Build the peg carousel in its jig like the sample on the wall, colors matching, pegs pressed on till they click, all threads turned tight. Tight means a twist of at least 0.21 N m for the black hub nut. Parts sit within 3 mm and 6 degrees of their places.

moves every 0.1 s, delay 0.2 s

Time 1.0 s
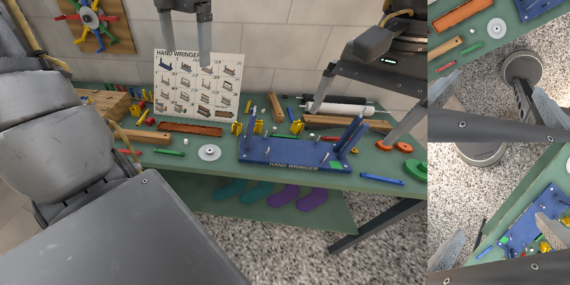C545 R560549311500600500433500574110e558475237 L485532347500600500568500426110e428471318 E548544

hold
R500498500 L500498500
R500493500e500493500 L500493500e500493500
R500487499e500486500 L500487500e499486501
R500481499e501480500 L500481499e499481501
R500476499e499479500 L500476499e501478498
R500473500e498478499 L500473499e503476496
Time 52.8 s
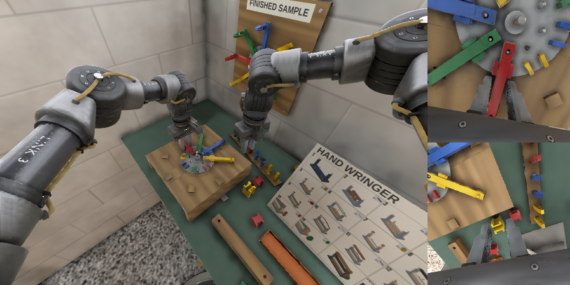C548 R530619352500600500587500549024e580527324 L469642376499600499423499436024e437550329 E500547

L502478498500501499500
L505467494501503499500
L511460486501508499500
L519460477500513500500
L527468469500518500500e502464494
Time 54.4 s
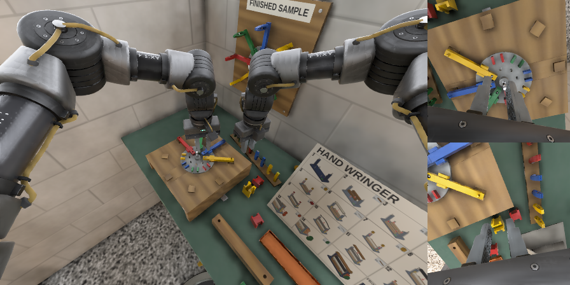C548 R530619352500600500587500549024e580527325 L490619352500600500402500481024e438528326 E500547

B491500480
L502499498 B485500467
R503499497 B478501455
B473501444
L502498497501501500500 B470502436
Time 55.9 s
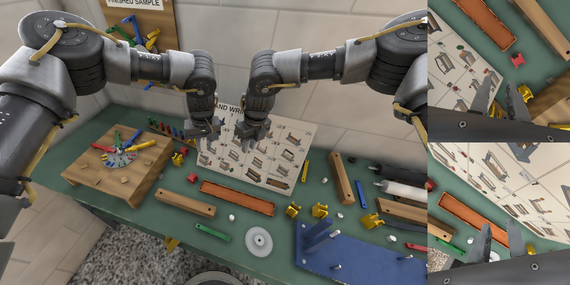C548 R530619352500600500587500549024e580527325 L490619352500600500402500481024e438528326 E500547

R498500502 L498501502 B488501476
B494501488
R497501501 L497501501 B500501493
B504501486
R499501502 B507500472
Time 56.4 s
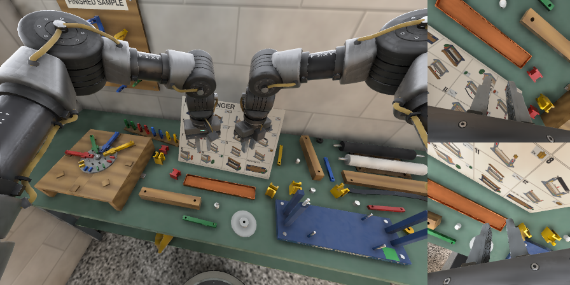C548 R530619352500600500587500549024e580527325 L490619352500600500402500481024e438528327 E500547

R503500501 B510500460
R505500500 L505499500 B513500449
B516500440
R501500500 B518499431
R500500500 B519499425
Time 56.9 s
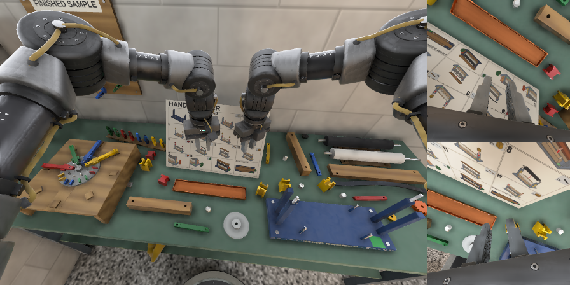C548 R530619352500600500587500549024e582527324 L490619352501600500402501481024e441528328 E500547

L501500500 B519499422
B520499421
B520499421
L500500499 B520499424
B519499428
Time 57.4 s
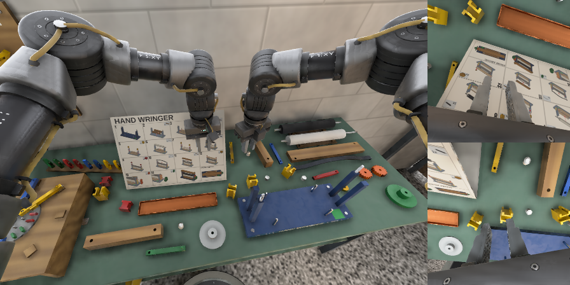C548 R530619352500600500587500549024e583527323 L491619352500600500402500481024e442528329 E500547

B516499435
B514499444
B512499455
R499499499 L499499499 B509500467
B505500480
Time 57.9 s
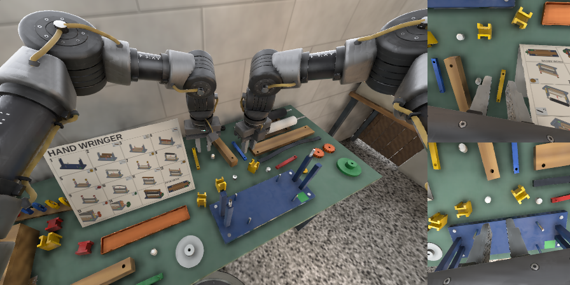C548 R530619352500600500587500549024e582527324 L490619352500600500402500481024e440528327 E500547

R497499499 L497499499
R497499499 L497499499500499500500
hold
hold
hold
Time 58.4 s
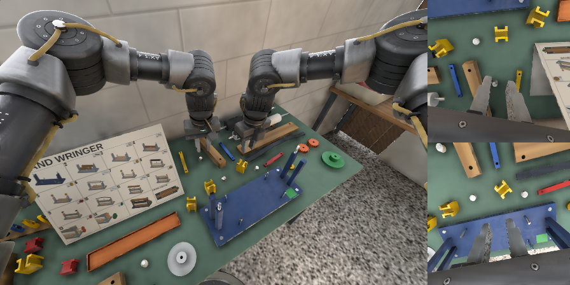C548 R530619352500600500587500549024e580527325 L490619352500600500402500481024e439528326 E500547

hold
hold
hold
R500499500500501500500 L499499500
R506499503500506500500 L495498505500499500500
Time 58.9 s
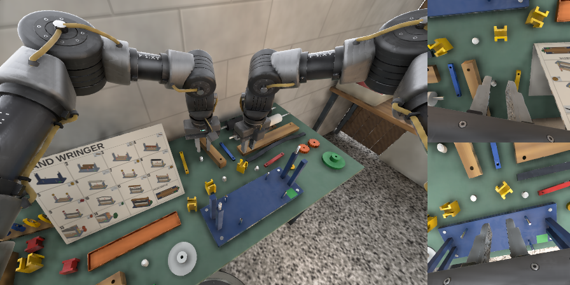C548 R530619352500600500587500549024e580527324 L490619352500600500402500481024e438528326 E500547

R514499508500513500500 L489496512500498501500
R527499515500525500500 L480494524499496503500
R538498521500537500500 L471492535498493506500
R547499525500545500500 L466494542498492509500
R551502527500548500500e521503495 L465499543498492510500
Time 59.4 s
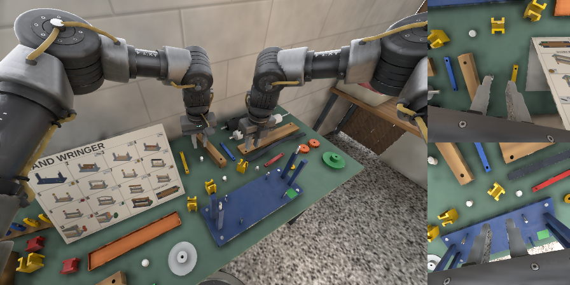C548 R539619357500600500597500523024e587529324 L483617360497600499403497476024e440527326 E500547

R552510528500550500500e517506496 L472513538498493506500
R550518528500549500500e514517499 L480527530500494502500
R544534525500543499500 L488542518
R536545521500535499500 L493552508
R523550513501522499500 L493553499500501500500
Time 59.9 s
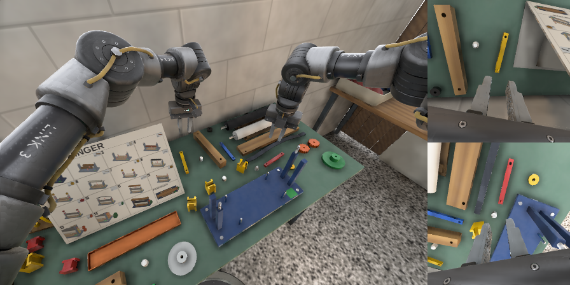C548 R565624372499600500579500438024e595537323 L469623379488599495408486464024e453541327 E500547

R511547506501511500500 L491546494500502500500
R503535501501504500500 L493533494501502500500
R499520499 L497519497501501500500
R499508499 L499508499
hold
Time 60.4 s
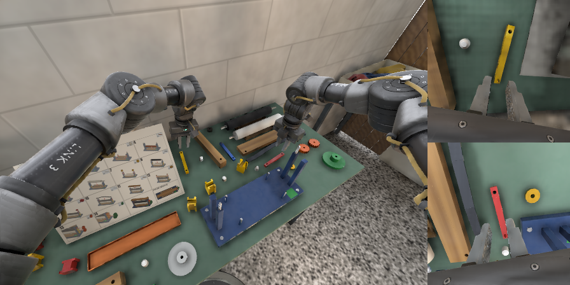C548 R574646376500600500557500418024e595552324 L465646378487599495407486466024e451554327 E500547

hold
hold
R496508498 L499504495
R493518495 L499509490
R494526495 L499517485
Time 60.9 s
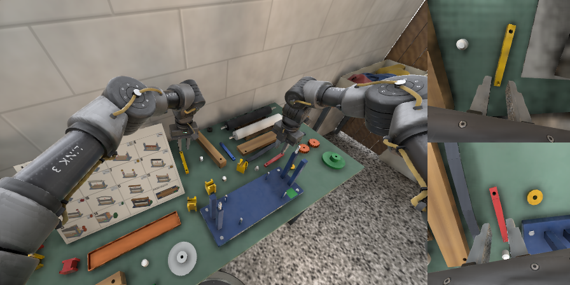C548 R574648376500600500557500418024e595552324 L465648378487599495407486466024e451555327 E500547

R496530497 L498523484
R498528499 L498526488
R499522499 L499524494
R500513500 L500519498e503520498
R500507500 L500514499e504518498
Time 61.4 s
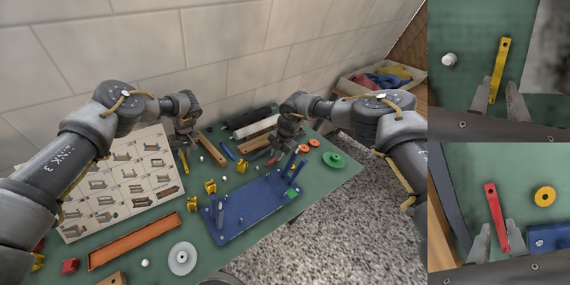C548 R571662374500600500557500418024e591563324 L464659371487599495407486466024e445560328 E500547

L500509499
R500500499
L500501500
hold
hold
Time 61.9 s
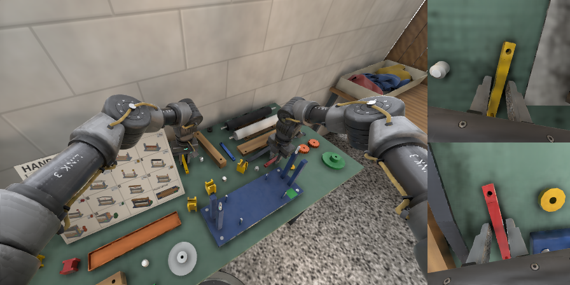C548 R571665374500600500557500418024e591564324 L465664371487599495407486466024e447566327 E500547

R500500500500500500476 L500500500500500500476
hold
hold
hold
hold
hold
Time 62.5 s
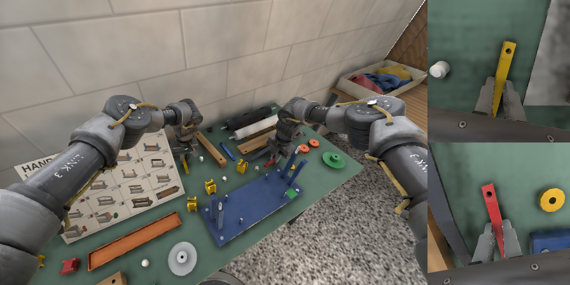C548 R571665374500600500557500418013e591565324 L465664371487599495407486466013e447566327 E500547

R500498500 L499499500
R500491500 L500492500
R500482500 L502483502
R500466499 L510469506500499500500
R500453499 L517456510
R500445499 L516448509500501500500
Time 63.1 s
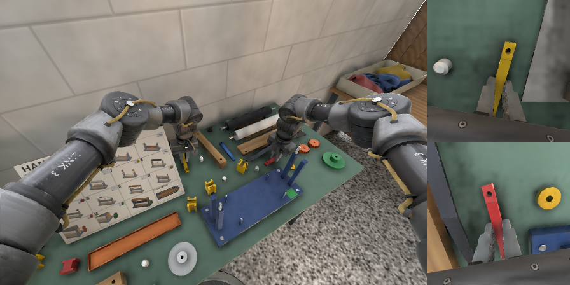C548 R572660374500600500557500418013e594559324 L465660372487599495407486466013e447561327 E500547

R500443499 L511446504
R497443498499497500500 L503444499500502500500
R493446495499492499500e501459495 L497443495e489451498
R485456488500481499500e499459494 L492442493499501500500e485448495
R477469480500469500500e498467494 L489442489e483448492
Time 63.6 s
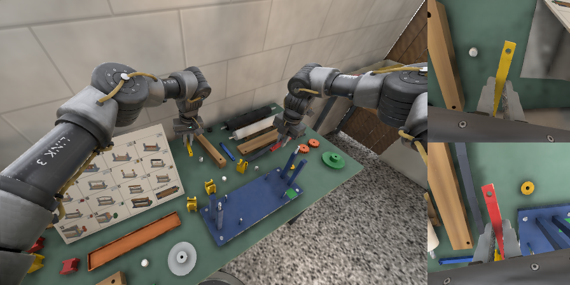C548 R571631374500600500560500420013e597539322 L471631374487599496406487467013e447540327 E500547

R470484473499458500500e497478496 L488442485e480446488
R465495469499450500500e494484498 L487443479500498500500e477446484
R462500468499448500500e492490500 L486450468499495500500e471449481
R461500468500448501500e490493502 L486460457499492500500e465456479
R460500468500447501500 L486476448500490500500e460465480
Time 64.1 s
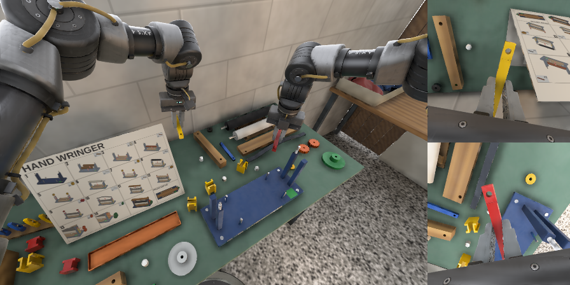C548 R558619363500600500595500469013e596528320 L466603368487599496407486467013e439517322 E500547

R462500468500448500500 L487492443500488499500e458479483
R465499470500451500500 L489500444499488499500
R469500474499457500500 L490503450499489499500
R478500482499469500500 L493503463499492499500
R487500489500482500500 L497503476499495500500
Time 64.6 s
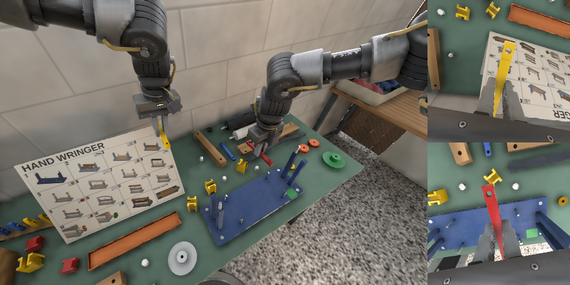C548 R537619345500600500574500567013e586522322 L458592339489599494415487449013e415501312 E500547

R494500495500491501500 L500502488499497500500
L501502496
R501500500 L501506499
L500514499
L500528499500499500500
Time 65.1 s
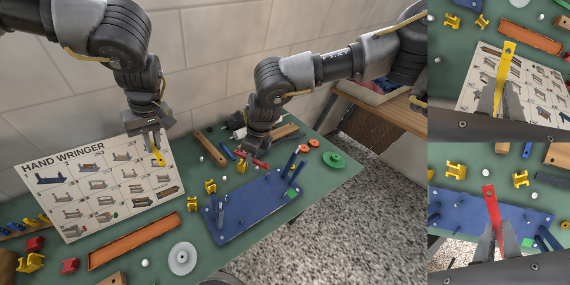C548 R531619340500600500555500583013e583521322 L457593329490599493419487443013e410502311 E500547

L500540499e504524515
L500546499e504530517
L500544499e501533516
L500533499e500528512
L500520500
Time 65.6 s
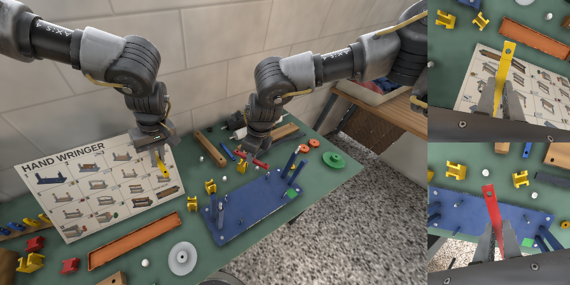C548 R531619340500600500556500583013e583522322 L457612329490599492419487443013e412515319 E500547

L500508500
L500502499
hold
hold
hold
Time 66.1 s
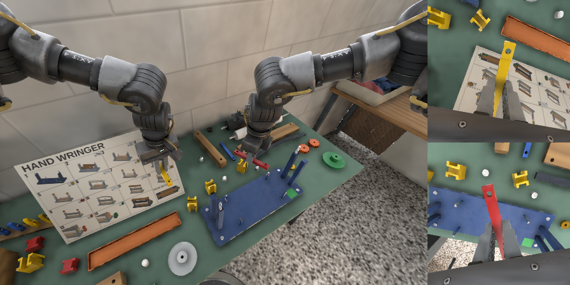C548 R531619340500600500556500583013e583521322 L457619329490599492419487443013e412520321 E500547

B500500507
B499500518
B498500532
L497500499 B497500544
R497499500 B496500555
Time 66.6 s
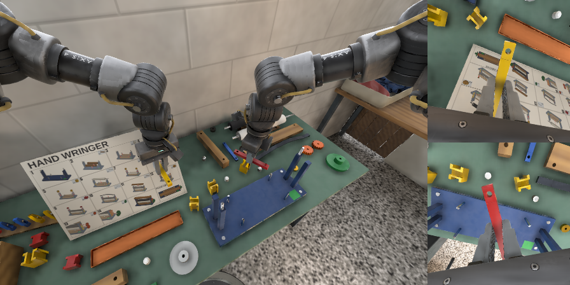C548 R531619340499600500556500583013e584521321 L457619329490599492419487443013e413520322 E500547

R497499500 B496500563
B496500570
B495500575
B495500575
L500499499 B495500576
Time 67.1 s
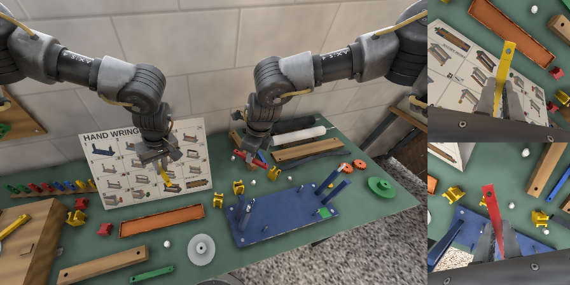C548 R531619340500600500556500583013e583521322 L456619328490599492419487443013e412520320 E500547

B495500574
B495500568
B496500561
B497500551
B498500539
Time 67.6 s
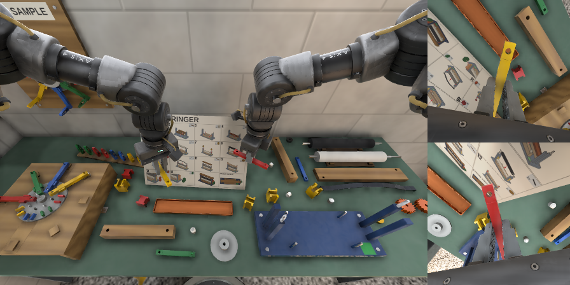C548 R531619340500600500556500583013e583521322 L457619329490599492419487443013e412520321 E500547

B498500528
R502500500 L502500500 B499500515
R503500499 L502500500 B500500507
B501500510
B503500522
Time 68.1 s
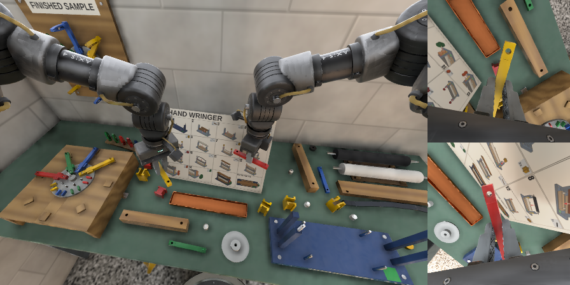C548 R531619340500600500556500583013e583521322 L457619329490599492419487443013e412520321 E500547

R498500501 B506500535
R495500501 B508500546
B510500556
L498500500 B511501564
B511501569
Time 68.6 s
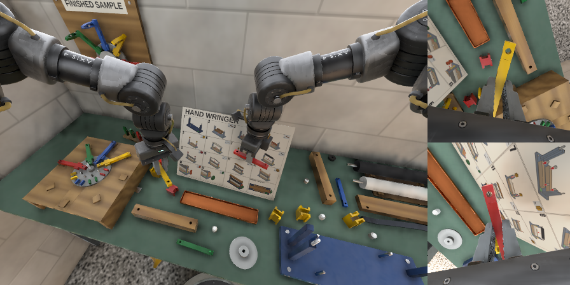C548 R531619340500600500556500583013e583522322 L457619329490599492419487443013e412520321 E500547

B512501573
R499499499 B513501575
B513501577
B512501573
B511501571
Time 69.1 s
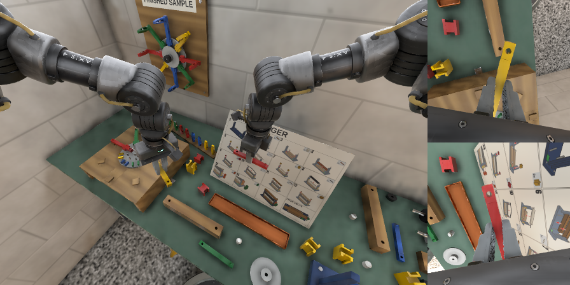C548 R531619340500600500556500583013e583521322 L456619329490599492419487443013e412520321 E500547

B510501564
B509501555
B508501546
R502500500 B506500536
R502500500 B504500524
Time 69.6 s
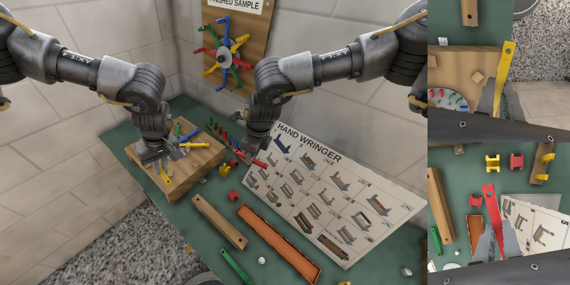C548 R531619340500600500556500583013e583521322 L457619329490599492419487443013e412520321 E500547

B502500512
R502499498 L502499499
hold
hold
hold
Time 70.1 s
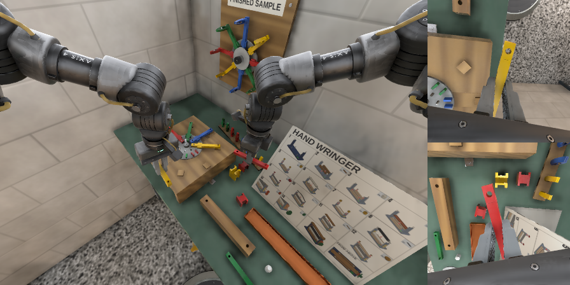C548 R531619340500600500556500583013e583521322 L457619329490599492419487443013e412520321 E500547

hold
R493499503500501500500 L499497500
R486498506500502500500 L500494498
R473498511500504500500 L499494493500502500500
R461498516500506500500 L498498486500505500500
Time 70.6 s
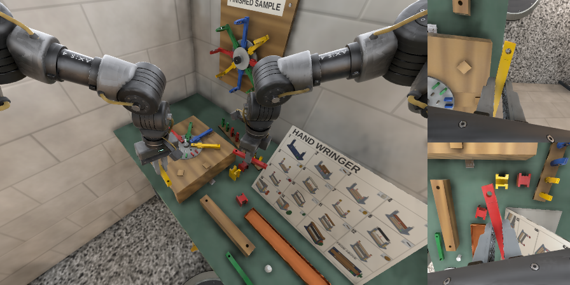C548 R528619342500600500557500582013e580522323 L457618328490599492419487443013e412519320 E500547

R451499521500507500500 L496501480500507500500
R446500523501508500500 L495503477500507500500
R445500524501508500500 L496504481500506500500
R446500523501508500500 L498504488499504500500
R451502521501507500500 L500502494
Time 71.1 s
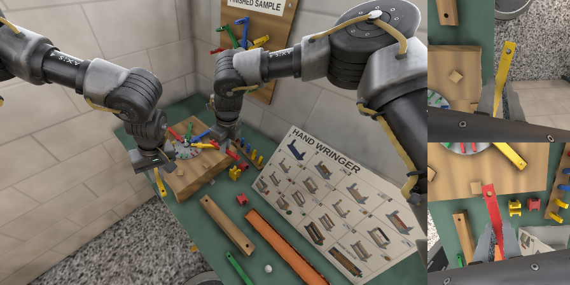C548 R503618353500600500567500574013e554526325 L455619319489599494413487452013e410519320 E500547

R457505519501506500500
R471515514501504500500
R483526508500503500500
R494536504
R499539501501500501500
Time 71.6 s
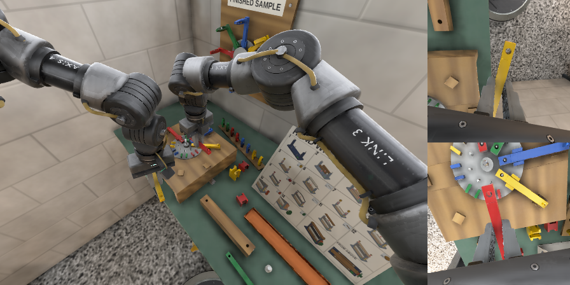C548 R485623361500600500574500567013e531533321 L455619318489599493413487453013e411519320 E500547

R501530500
R501519500
R500508500
R500502500
hold
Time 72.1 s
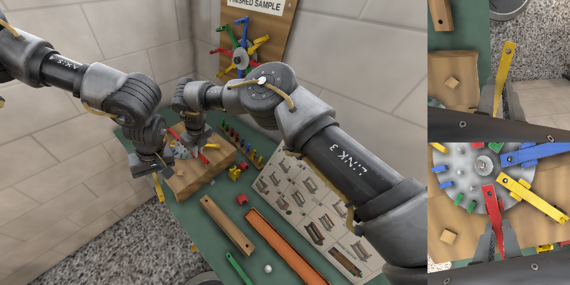C548 R483638361499600500574500567013e527546321 L455619318489599493413487453013e410519320 E500547

L500500500
hold
hold
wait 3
R501500500
R501501500
